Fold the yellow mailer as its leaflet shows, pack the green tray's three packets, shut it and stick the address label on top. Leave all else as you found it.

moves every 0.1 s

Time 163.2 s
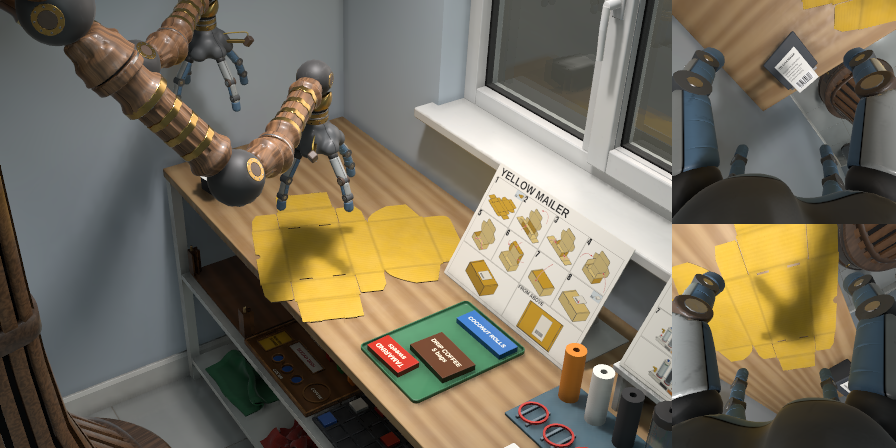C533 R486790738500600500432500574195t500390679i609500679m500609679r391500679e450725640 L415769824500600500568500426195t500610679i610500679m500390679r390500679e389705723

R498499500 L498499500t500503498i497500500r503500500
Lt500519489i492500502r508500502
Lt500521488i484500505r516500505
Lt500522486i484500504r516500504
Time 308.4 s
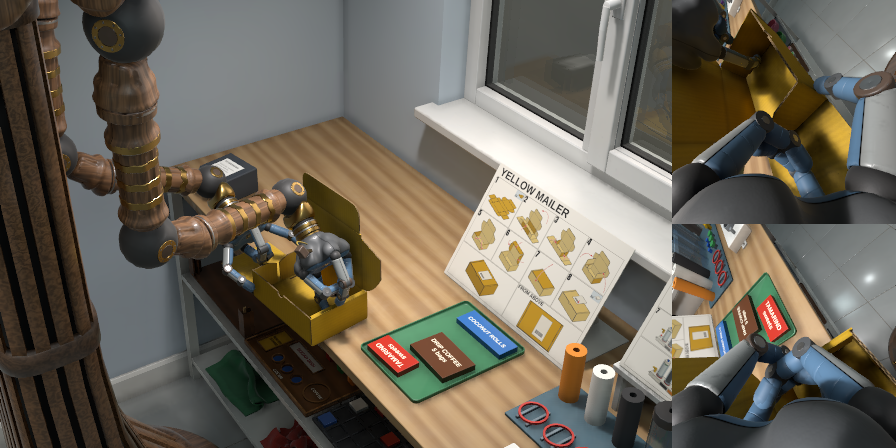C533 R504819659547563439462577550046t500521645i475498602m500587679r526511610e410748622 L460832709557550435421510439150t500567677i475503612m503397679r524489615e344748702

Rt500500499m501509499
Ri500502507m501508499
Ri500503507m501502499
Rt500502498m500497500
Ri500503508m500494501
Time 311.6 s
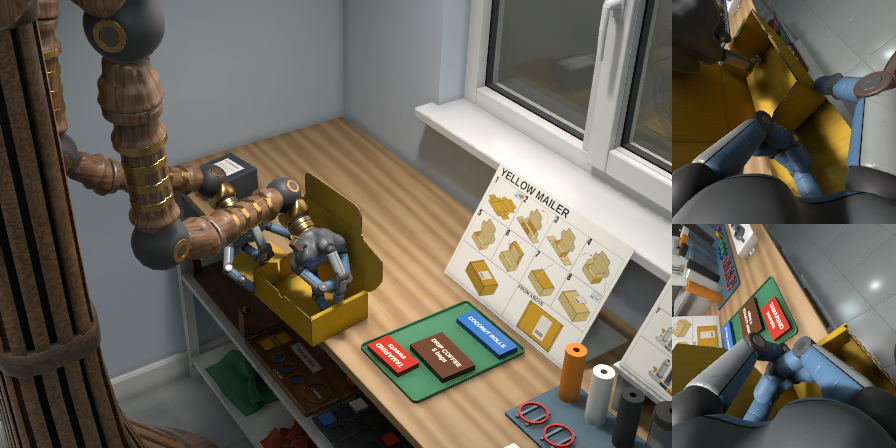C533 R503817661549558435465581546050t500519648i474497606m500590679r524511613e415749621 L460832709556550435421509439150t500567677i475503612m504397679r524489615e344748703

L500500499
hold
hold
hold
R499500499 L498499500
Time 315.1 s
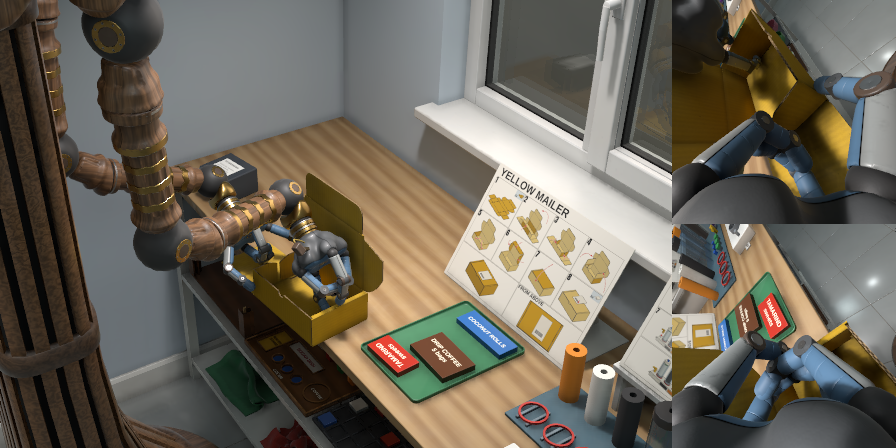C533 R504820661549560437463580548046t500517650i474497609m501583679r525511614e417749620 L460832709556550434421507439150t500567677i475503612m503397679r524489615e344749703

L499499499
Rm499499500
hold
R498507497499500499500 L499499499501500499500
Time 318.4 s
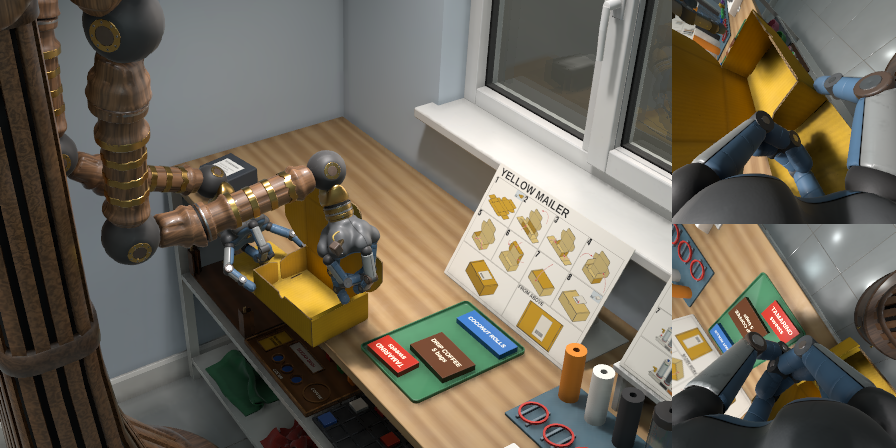C533 R513803647528589464446546570045t500518649i474497610m500582679r525512615e401747624 L460831709557550435421509439150t500567677i475503612m504397679r524489615e344748703

R500500499t500514478m500506501
Rt500513477m500505500
Rt500513477m500504500r501495498
Rm500505500r501495499
hold
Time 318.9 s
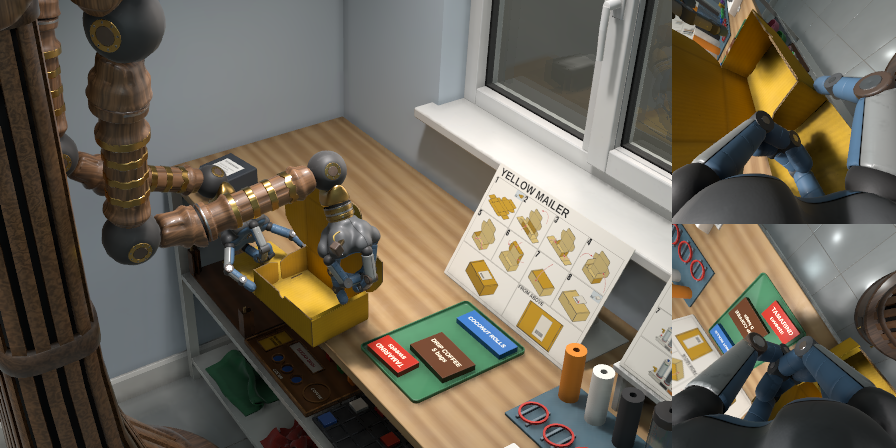C533 R513803647528589463446546570051t500521645i474498608m500591680r525512613e401748624 L461832709557550435421509439150t500567677i475503612m504397679r524489615e344748703

Rm500504500
Rm500504500
hold
Rm500504500
Rt500512478m500504500
Rm500504500
Rt500512478m500504500
Rt500512479m500504500
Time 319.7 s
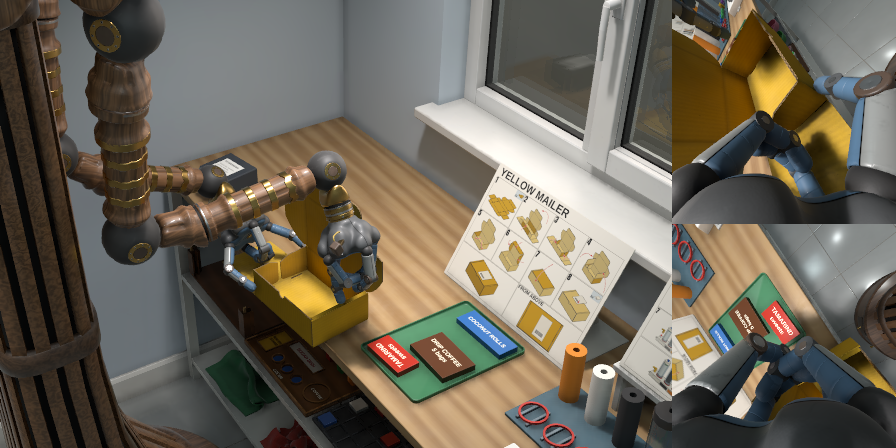C533 R513803647528589463446546570061t500521645i474498608m500601680r525512613e401748624 L460832709557550435421509439150t500567677i475503612m504397679r524489615e344748703

Rm500504500
Rm500504500
Rt500512478m500505499
Rt500512479m500505499
Rt500512479
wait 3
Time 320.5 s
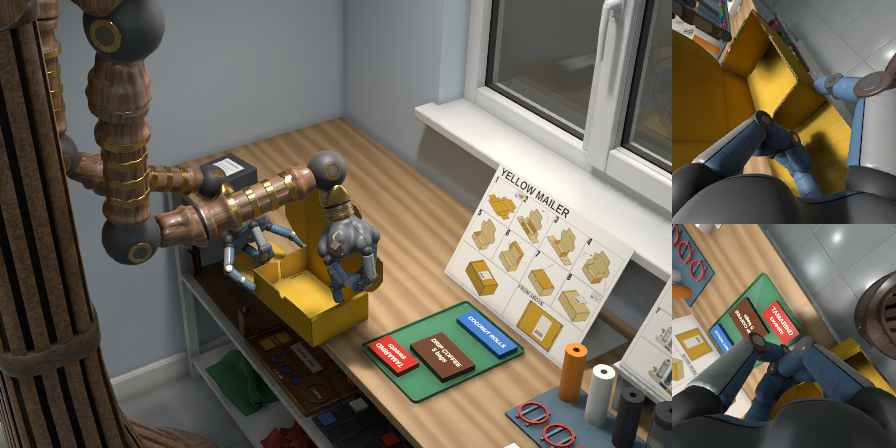C533 R513803647528589463446546570070t500520646i474498607m500610679r525512613e401748624 L460832709557550435421509439150t500567677i475503612m504397679r524489615e344748703

R499505497t500512478
R499511495t500512479
R499513496t500512479
R499514499
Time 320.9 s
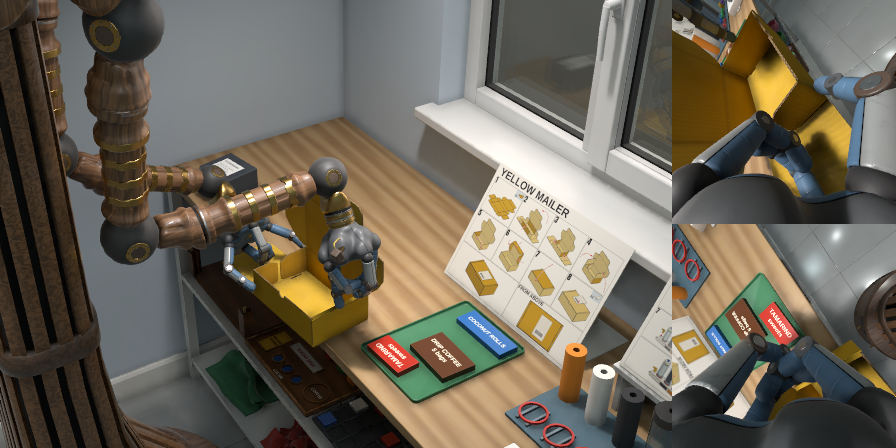C533 R513807646528589465446545571065t500521645i474498607m500605680r525512613e401747624 L460832709557550434421509439150t500567677i475503612m502397679r524489615e344748703

R499516500m501506498
R499519498m500509497
R499518497t500512478 L500500500
Rt500512479m499514495
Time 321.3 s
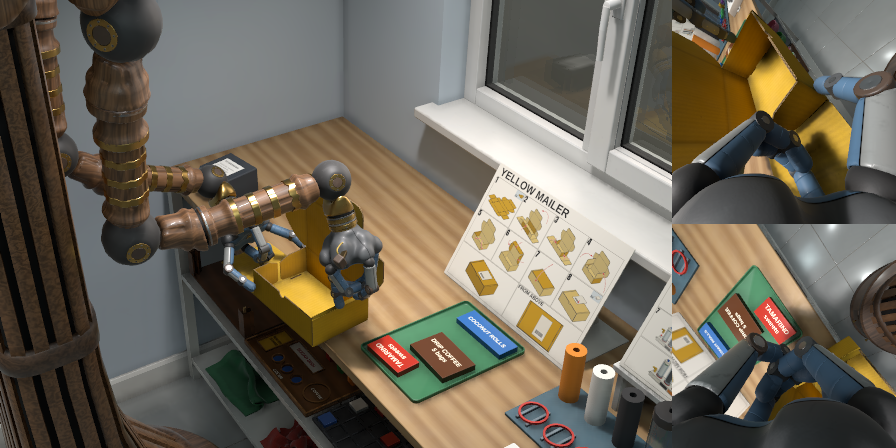C533 R513809646525592470444539573060t500521645i474498607m500600681r525512613e402747623 L460832709557550434421508439150t500567677i475503612m502397679r524489615e345748703

Rt500512479m498515495
hold
Rm498515495
R498517498m497514495
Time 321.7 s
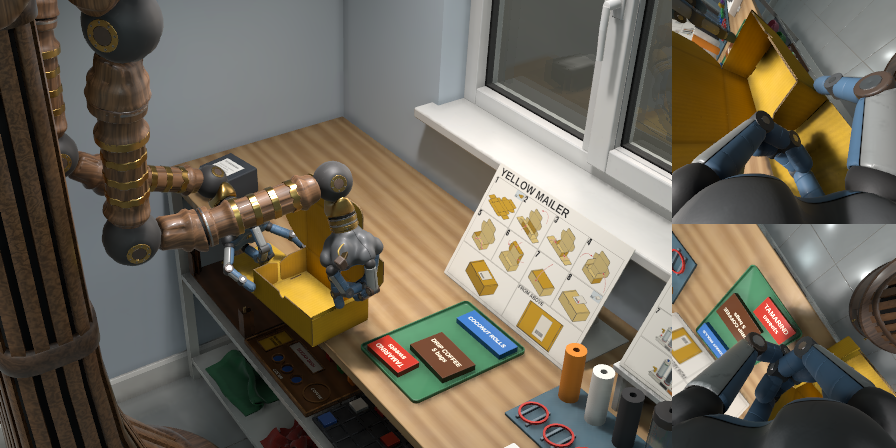C533 R513809646524592471444538573060t500520646i474498607m500600680r524512613e402748623 L460832709557550434421508439150t500567677i475503612m502397679r524489615e344748703

R499520498t500512479m497513496
Rt500512479m497510498e494499503
R499518497t500512479m496506500
Rm496503501
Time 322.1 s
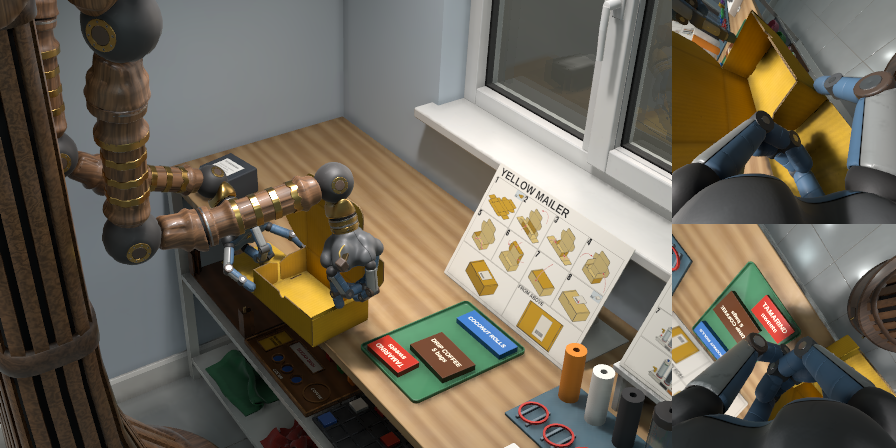C533 R513810647523593472443536573057t500521645i474498607m501597679r525512613e402748624 L460832709557550434421508439150t500567677i475503612m502397679r524489615e344748703

R499517496m495500502
R500516495m495499502
R500508495t500512479m496499502
R498489499t500512479m501508499
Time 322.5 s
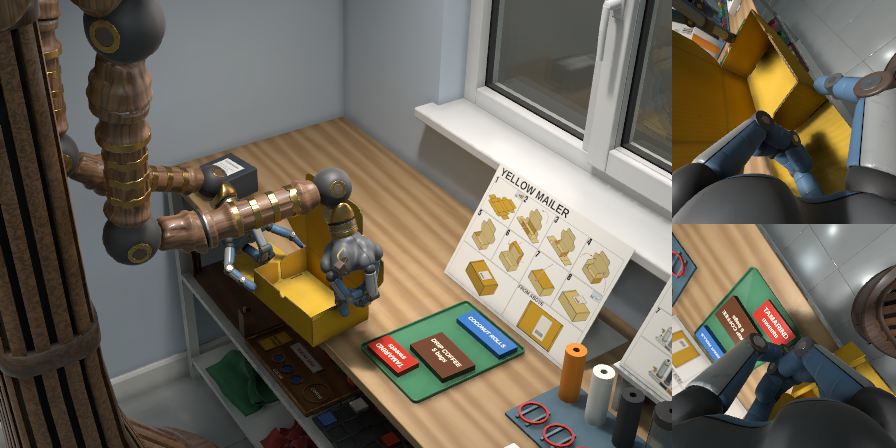C533 R514812645526590466445543572052t500521645i474498607m496593682r525512613e401748624 L461832709557550434421509439150t500567677i475503612m503397679r524489615e344749703

R497481500t500512479m505513497
R497480501m505513497
R497485502m503509498
R496492503m500505499
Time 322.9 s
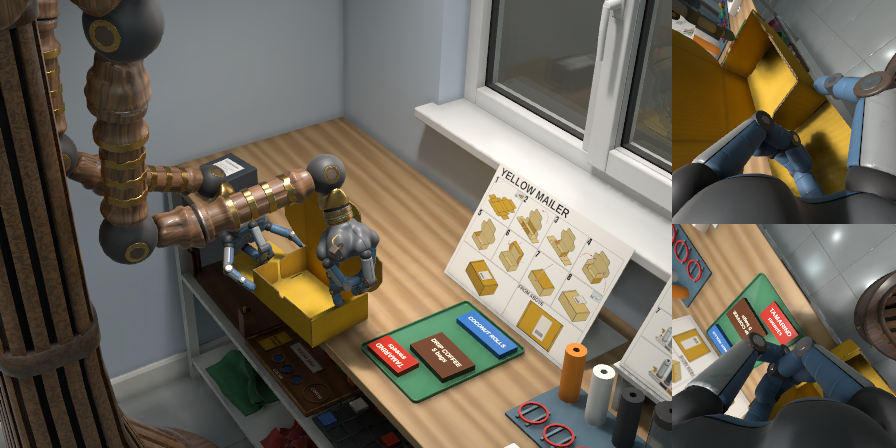C533 R512804646528589464446546571066t500520646i474498606m501606679r524512613e400747624 L460831709557550435421509439150t500567677i475503612m504397679r524489615e344748703

R498497503m499504500
Rt500512479m499503500
R499500499t500512479
hold
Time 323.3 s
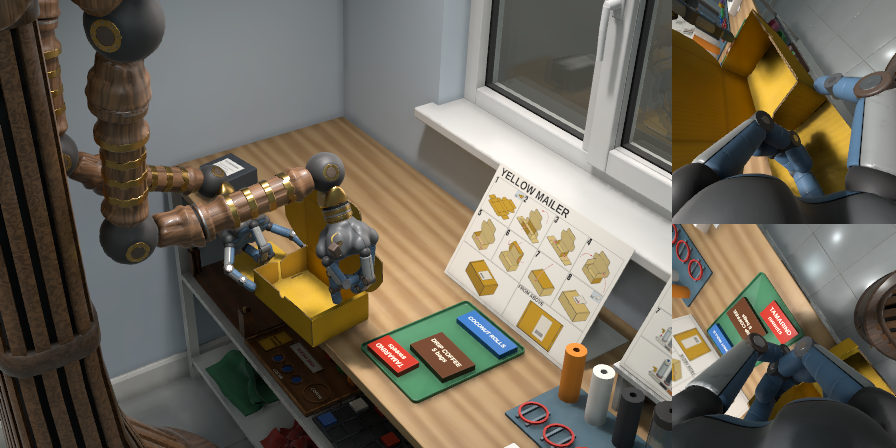C533 R512804647528589463446546570069t500521645i474498607m500610679r525512613e400747624 L461832709557550435421509439150t500567677i475503612m504397679r524489615e344748703

hold
hold
R499504500
R498509501t500512479
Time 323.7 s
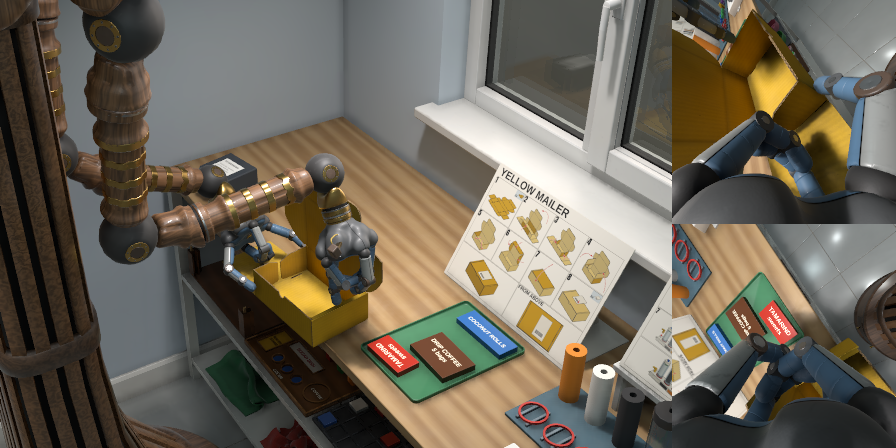C533 R512806647528589463446546570069t500521645i474498607m500610679r525512613e400747624 L460832709557550435421509439150t500567677i475503612m504397679r524489615e344748703

R498511501t500512479
R499512500m501501499
R499514499m503504498
R500516498m503506497
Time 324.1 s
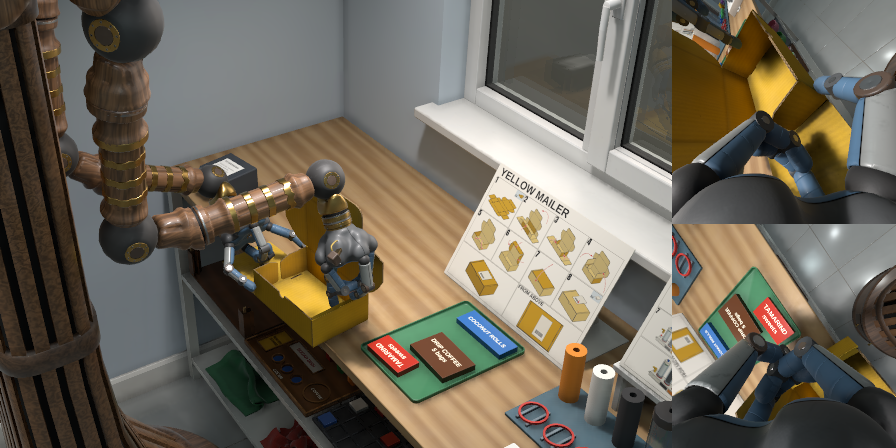C533 R511810648527590465446544571073t500521646i474498606m501613677r524512613e400747624 L461832709557550434421509439150t500567677i475503612m504397679r524489615e344748703

R500509498m503501500
Rt500512479m501496502
Rt500512479m499490505
Rm497488505
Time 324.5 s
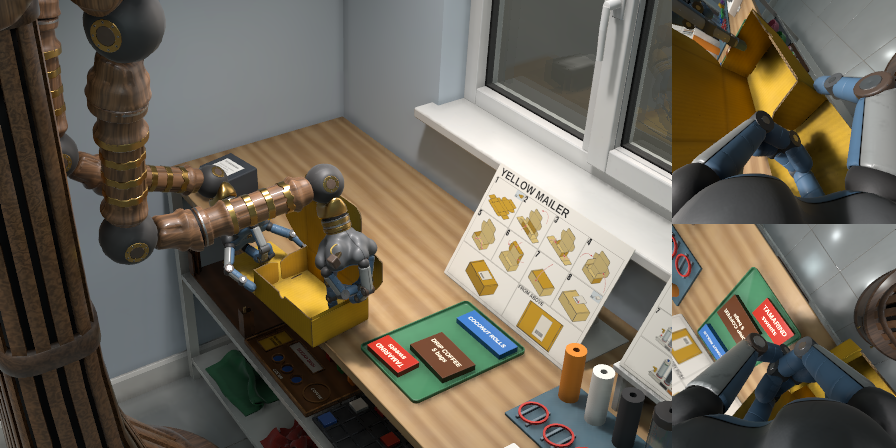C533 R512811647528589464446546571074t500521645i474498607m502614677r525512613e400747624 L461832709557550434421509439150t500567677i475503612m504397679r524489615e344748703

R499499499m495487505
R498496500501500501500m494484505e500499503
R498491501503501502500
R500488499505501503500
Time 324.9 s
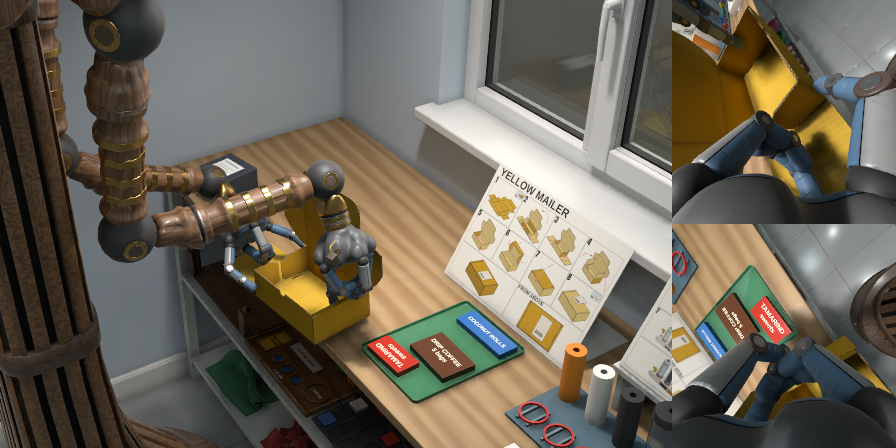C533 R510809648525591467445542572066t500521645i474498607m497606680r525512613e399747625 L461832709557550435422509439150t500567677i475503612m504397679r524489615e344748703

R504488494507500504500m500491503
R508494488506500505500m503494502
R511500486505501504500m506497501
R507502491m505505498 Lm495494498
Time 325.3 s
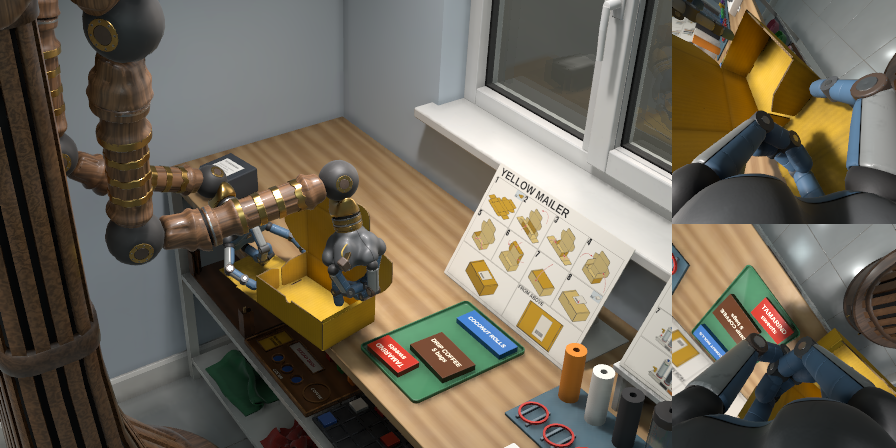C533 R514808644519595474443532576061t500521645i474498607m501602682r525512613e403748624 L460832709557550435421509439133t500560676i475503612m505407681r524489615e344748703

Rm501508497 Lm495491498
hold
Rt500512478m498504499
Rt500512478
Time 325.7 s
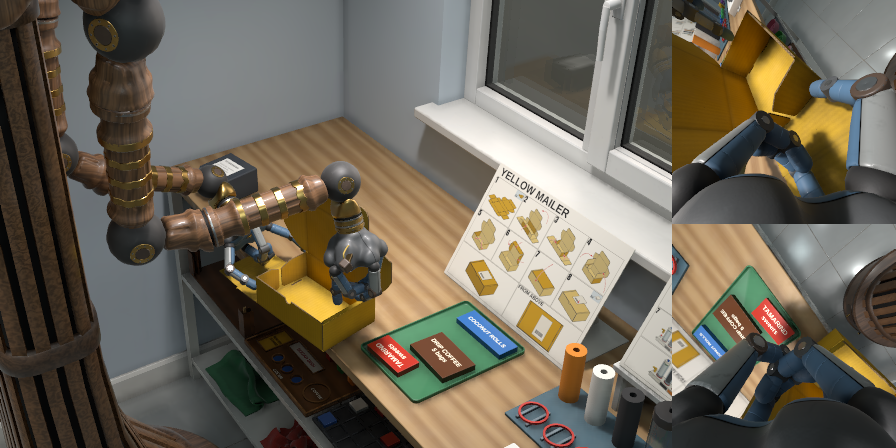C533 R514808644519595474443532576069t500521645i474498607m501609679r525512613e404748623 L460832709557550435421509439142t500560676i475503612m500398679r524489615e344748703

hold
R500499501 L499500500
R500498501501500501500 L498500501
hold
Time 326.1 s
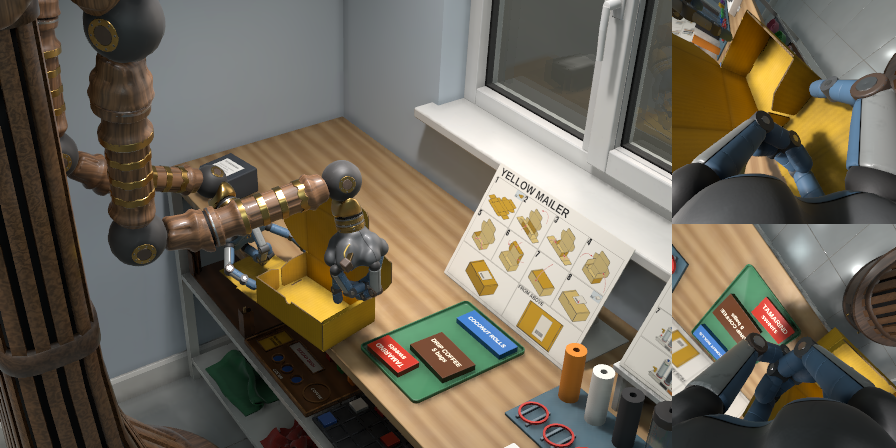C533 R514808645519595475443531576069t500521646i474498606m500610679r524512613e404748623 L460832709557550435421509439142t500560676i475503612m500398679r524489615e344748703

hold
R499500500
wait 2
Rt500512478 L498500500
R499500500t500512478
